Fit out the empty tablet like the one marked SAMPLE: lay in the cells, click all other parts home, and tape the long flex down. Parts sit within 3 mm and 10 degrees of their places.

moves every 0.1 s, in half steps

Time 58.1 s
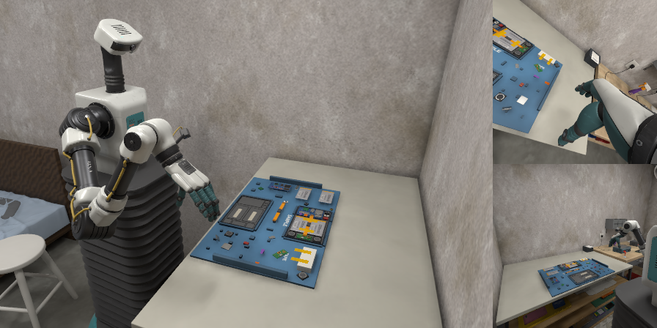C523 R467614448500600500589500455096t515488623i521606624m504606625r487607622l472604602e396626450

R500496504
Rm500498500
Ri498500500m500481499r500489501l500498501
Ri496500500m500456485r500458494l502476507
Ri495500500m502446462r502437467l506446496
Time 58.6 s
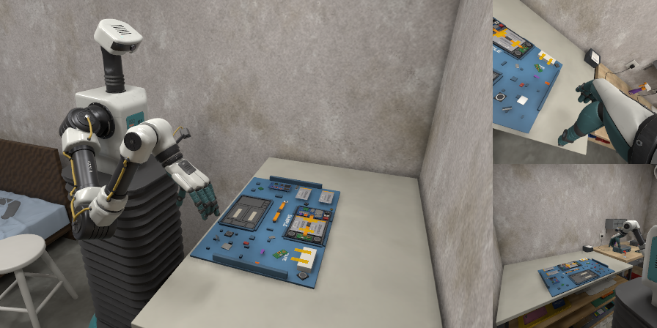C523 R467614448500600500589500455085t515488623i518605624m504570616r487574619l473587608e396626450

Rm502461457r503452448l507440467
Ri498500500m502484471l505464455
Rr501497481l501491466
Rm500499494l500501485
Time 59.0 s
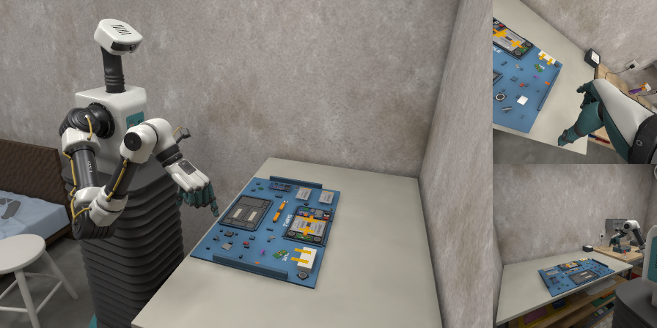C523 R467614448500600500589500455072t515488623i515605624m506543579r490539570l479538563e396626450

Rm500500495r500500498l500501496
R498492502r500501496l500501498
R498480502e494484498
R498466504r500500498e494468502
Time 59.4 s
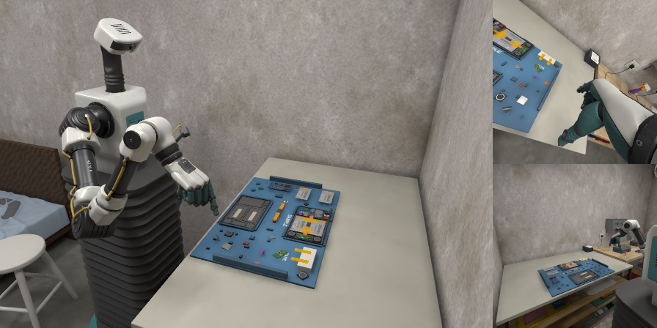C523 R467612448500600500589500455072t515488623i515606624m506543574r490540566l478539560e396625450

R500450504e494454504
R500444504e496450504
R500442504e498448502
R500446504e496450502
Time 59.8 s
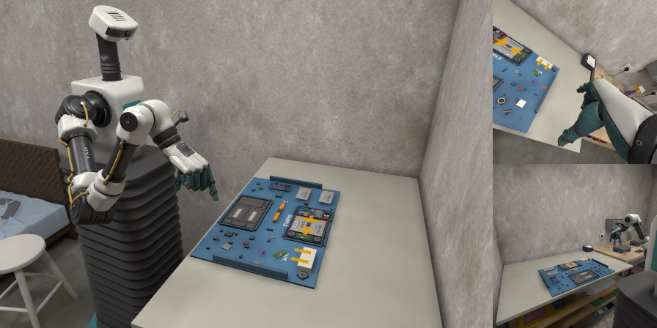C523 R466601448500600500589500455072t515488623i515606624m506543574r490540566l478539560e396615451

R500452502e494454502
R500458502e490458501
R500456502e492456501
R500454504e492456501
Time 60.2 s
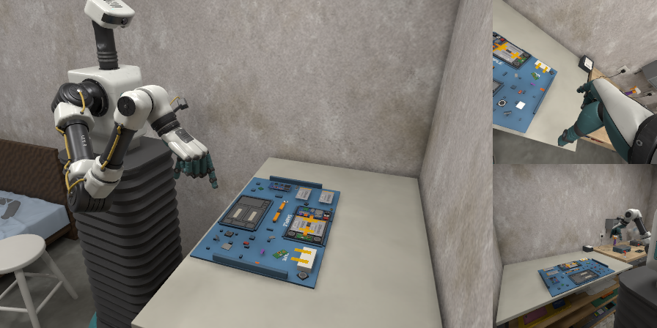C523 R467592448500600500589500455072t515488623i515606624m506543574r490540566l478539560e396606452

R500454504e492456501
R500456504e492456501
R500454504e492456499
R500454504e492456499
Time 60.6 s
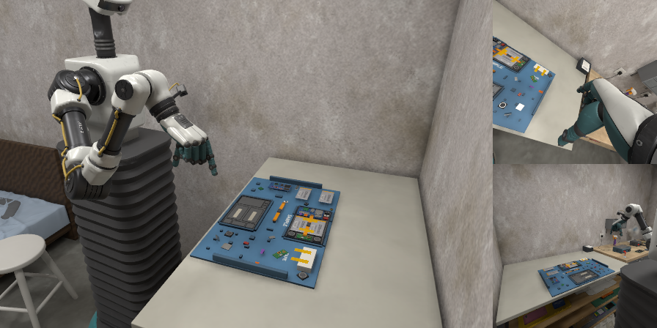C523 R467583448500600500589500455072t515488623i515606624m506543574r490540566l478539560e396596453

R500462502e488460499
R500474502e488472499
hold
hold
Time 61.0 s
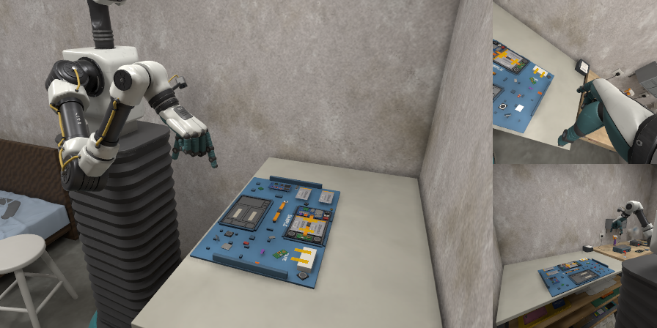C523 R467579448500600500589500455072t515488623i515606624m506543574r490540566l478539560e395590453

hold
hold
hold
hold
B501502504
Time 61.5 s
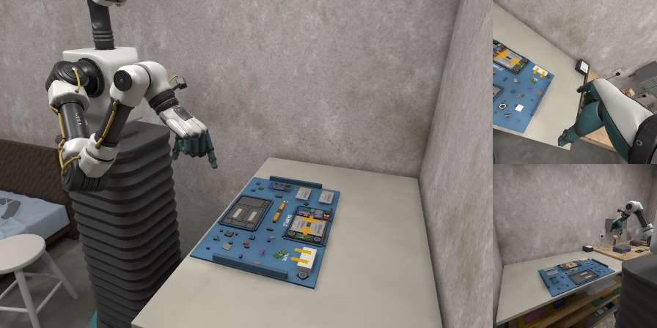C523 R467579448500600500589500455072t515488623i515606624m506543574r490540566l478539560e395591453

B503508514
B505516528
B508524543
B510530555
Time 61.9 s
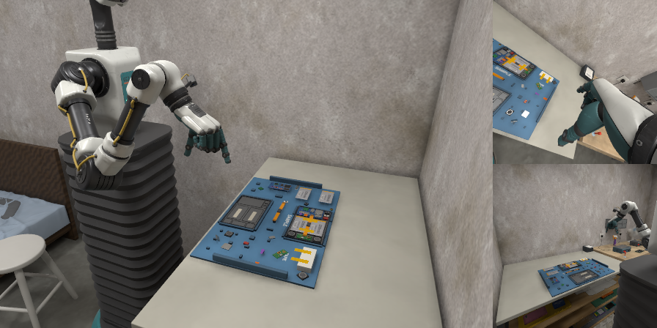C523 R477579457500600501592500462072t515488623i515606624m506543574r490540566l478539560e407591459

B512535564
B513540572
B513543577
B513544579
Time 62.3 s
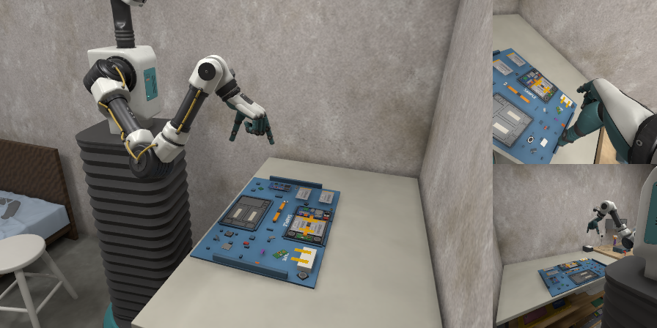C523 R507579491500600500598500480072t515488623i515606624m506543574r490540566l478539560e436591477

B513545581
B513543578
B512541574
B511536565
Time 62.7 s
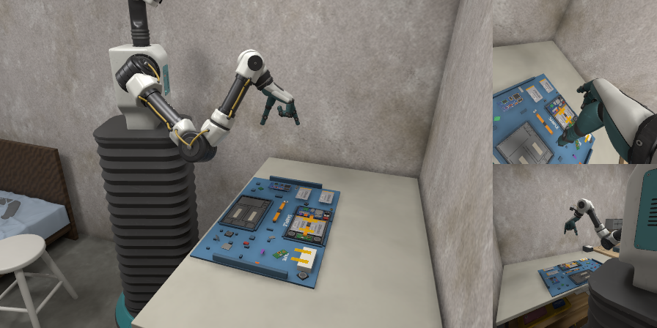C523 R530579534500600500600500502072t515488623i515606624m506543574r490540566l478539560e464591505

B510531556
B508524543
B506517531
B503509517
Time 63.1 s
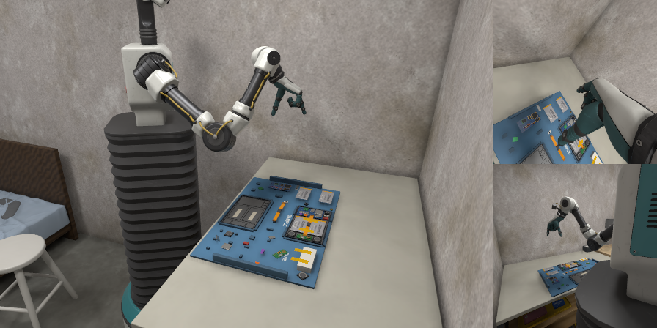C523 R539579562500600500599500516072t515488623i515606624m506543574r490540566l478539560e477591523

hold
hold
hold
hold
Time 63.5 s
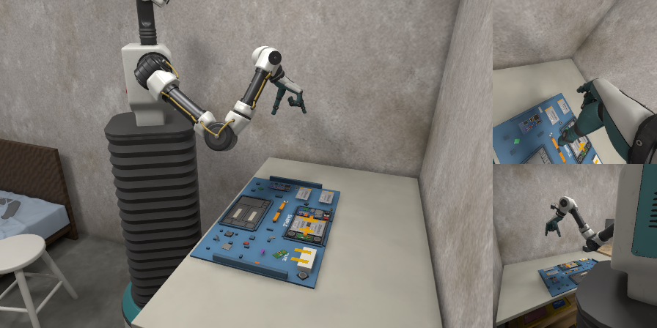C523 R539579563500600500599500517072t515488623i515606624m506543574r490540566l478539560e478591525

hold
hold
hold
hold
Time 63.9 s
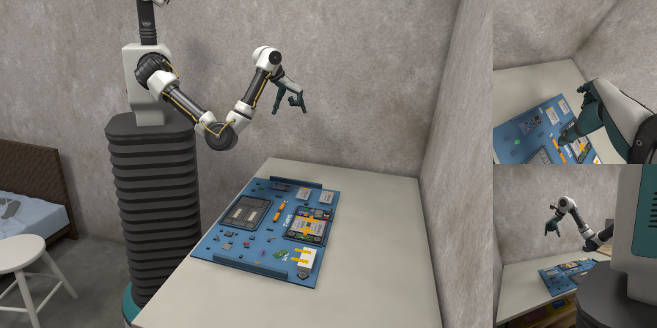C523 R540579564500600500599500517072t515488623i515606624m506543574r490540566l478539560e478591526

hold
hold
R505492520512502497500t500505501i500495501
R513486543528504496500t500512502i500489502
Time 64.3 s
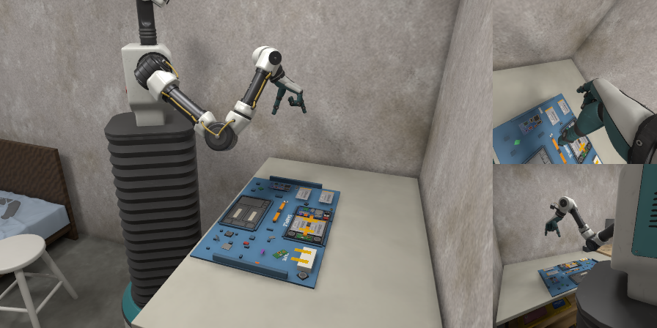C523 R540579565501600503599499516070t515489623i515604624m506543574r490540566l478539560e478591526

R522478566548506495500t500514501i500486500
R525468580562510498500t500511498i500487494
R526454590578512503500t500510492i500488488
R526440592588514506500t500509487i500495492
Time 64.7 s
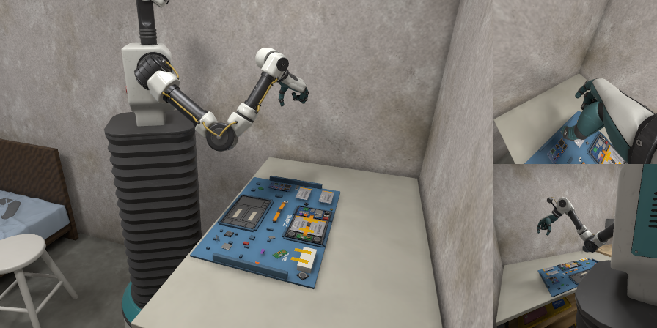C523 R545573581503591542599493508043t515506622i515584619m506543574r490540566l478539560e479592529

R523428584595514512500t500503495i500497493
R522420571597514518500t500503493
R521414555597512526500t500507498i500493497m500500499r500500499l501500499
R522414539594512530500t500502496i500500499m500500501r500501500l501500500
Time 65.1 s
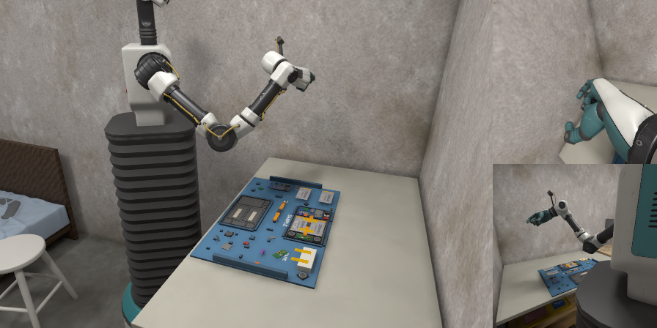C523 R550556597500546589600504497033t516513612i515579612m506543574r490540566l479539560e479594533

R525412522594510534500m500500501
R530414508594510536500
R533420492592508538500
R535428478590506540500
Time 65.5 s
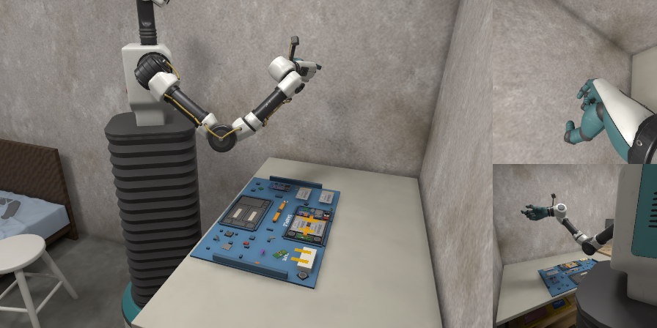C523 R557537599503484599595530502034t516513610i515581611m506543575r490541566l479539560e479596536

R538438464590504542500
R543446455588502542500
R548458445589500544500
R552468435591500544500
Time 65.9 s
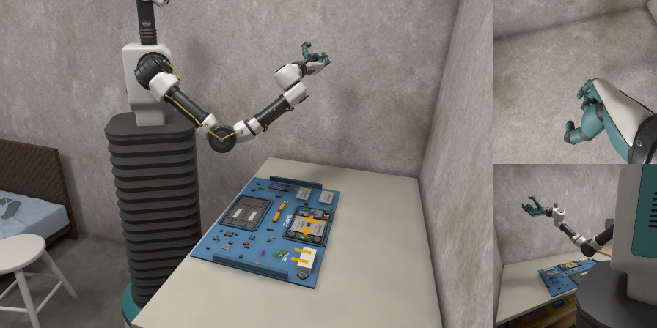C523 R566524589517432572583549526035t516513610i515581611m506543575r490541566l479539560e478597540

R557486427591498546500
R557498421591498546500
R559516420591498546500
R559530418591498544500
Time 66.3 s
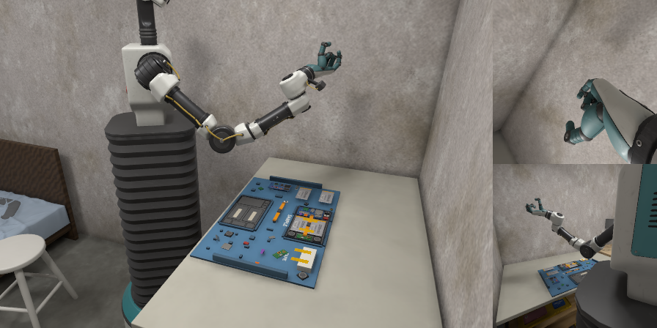C523 R580524571543412521566546559035t516513610i515581611m506543575r490541566l479539560e478599543

R557546421592498542500
R553558425588500540500
R551576427590502540500
R546590431592502540500
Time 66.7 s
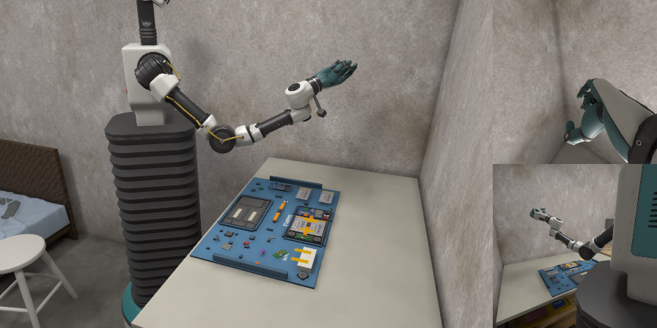C523 R593537553566431470556519581035t516513610i515581611m506543575r490541566l479539560e477600547

R540602438592504538500
R534610444588506538500
R527624454588510538500
R521634459590512538500
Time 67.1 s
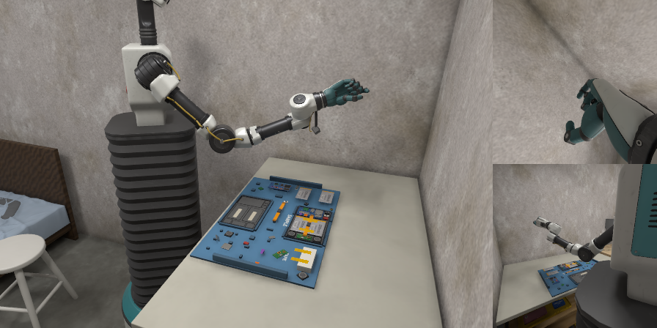C523 R601561539577480439559483579035t516513610i515581611m506543575r490541566l479539560e476601551

R512642471590516536500
R503640480586518533500
R491646491586522535500
R482652501586526537500
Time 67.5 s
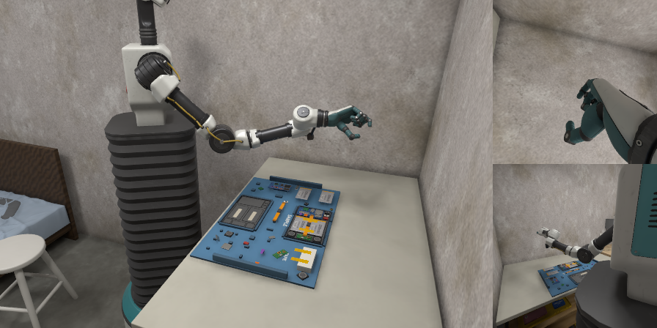C523 R602594534566539436574458552035t516513610i515581611m506543575r490541566l479539560e476602554

R469660514588532540500
R456666523588538542500
R444660535583542543500
R435652542577544543500
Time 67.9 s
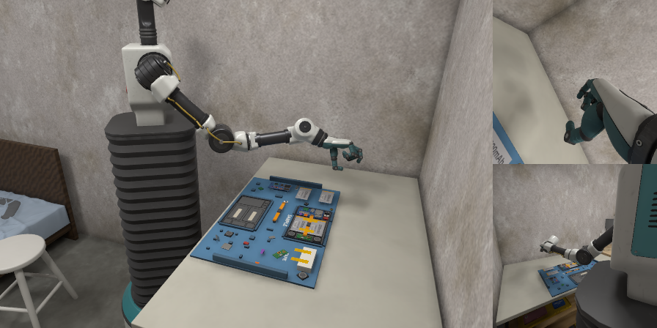C523 R593629539535586462593464505035t516513610i515581611m506543575r490541566l479539560e475603558

R435628546566542540500
R437604544554538535500
R450570535538530528500
R460548526525520520500
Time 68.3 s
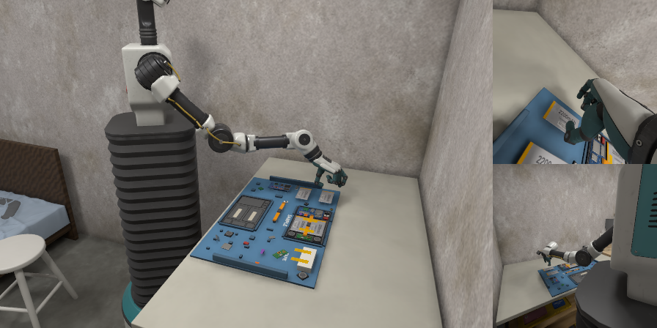C523 R580652548506600494595493471035t516513610i515581611m506543575r490541566l479539560e474604561

R477524517513512511500
hold
hold
hold
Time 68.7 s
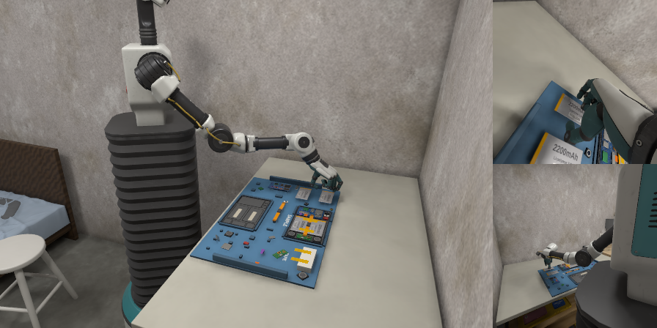C523 R577656551500600500594500466035t516513610i515581611m506543575r490541566l479539560e474604561

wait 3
R496494502
R496492502
hold
hold
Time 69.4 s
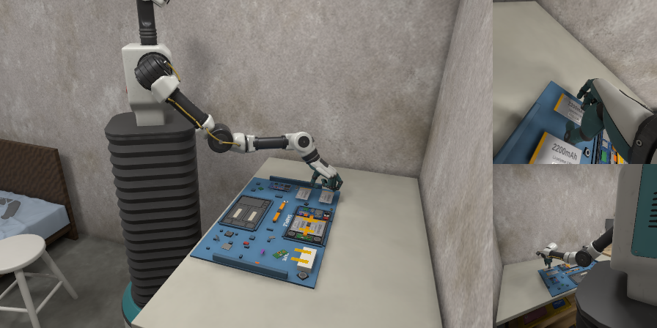C523 R577655551500600500594499466035t516513610i515581611m506543575r490541566l479539560e473604561

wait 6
R495506492
R495514484500502502500
R499522482
R509520491
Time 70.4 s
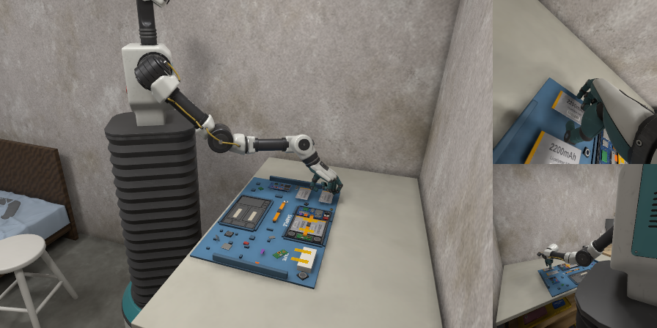C523 R577658548499600500594500465035t516513610i515581611m506543575r490541566l479539560e474604560

R508520497
R504514500
hold
R496500502
